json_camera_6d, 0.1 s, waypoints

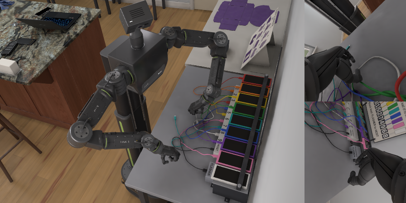R 94 294 1429, 20 88 43, 95 -28 12, 16, tips 14 20 90, 14 59 91, 5 37 62, -8 33 56, -18 33 50. L 265 76 1787, 10 79 61, 99 -3 -12, 13, tips 14 -22 91, 14 -57 92, 5 -37 62, -8 -34 55, -18 -32 50. Base. Camera 1370, -11 -69 -71
{"right": {"position": [0.094, 0.294, 1.429], "rotation": [-0.227, -0.385, 0.895, 0.952, -0.280, 0.121], "gripper": 0.016, "thumb": [0.014, 0.020, 0.090], "index": [0.014, 0.059, 0.091], "middle": [0.005, 0.037, 0.062], "ring": [-0.008, 0.033, 0.056], "little": [-0.018, 0.033, 0.050]}, "left": {"position": [0.265, 0.076, 1.787], "rotation": [0.074, -0.617, 0.784, 0.992, -0.034, -0.121], "gripper": 0.013, "thumb": [0.014, -0.022, 0.091], "index": [0.014, -0.057, 0.092], "middle": [0.005, -0.037, 0.062], "ring": [-0.008, -0.034, 0.055], "little": [-0.018, -0.032, 0.050]}, "base": [0.000, 0.000, 0.000]}

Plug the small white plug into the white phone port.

{"right": {"position": [0.094, 0.293, 1.429], "rotation": [-0.227, -0.396, 0.890, 0.952, -0.284, 0.117], "gripper": 0.016, "thumb": [0.014, 0.020, 0.090], "index": [0.014, 0.059, 0.091], "middle": [0.005, 0.037, 0.062], "ring": [-0.008, 0.033, 0.056], "little": [-0.018, 0.033, 0.049]}, "left": {"position": [0.267, 0.090, 1.801], "rotation": [0.066, -0.618, 0.784, 0.992, -0.043, -0.118], "gripper": 0.013, "thumb": [0.014, -0.021, 0.091], "index": [0.014, -0.057, 0.092], "middle": [0.005, -0.036, 0.062], "ring": [-0.008, -0.033, 0.055], "little": [-0.017, -0.032, 0.050]}, "base": [0.000, 0.000, 0.000]}
